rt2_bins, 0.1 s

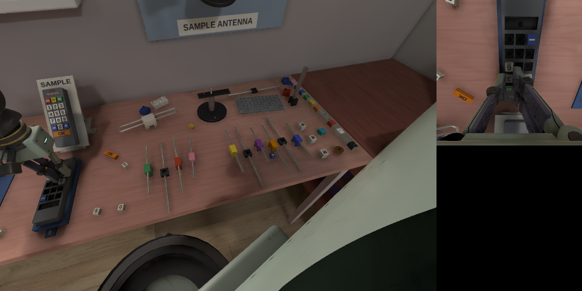R 690 158 52, 0 0 -100, 34 94 0, 13. Base. Camera 218 -44 495, 51 -37 -78, -58 -81 0

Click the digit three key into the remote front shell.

0 128 128 128 128 128 128 195 128 128 128
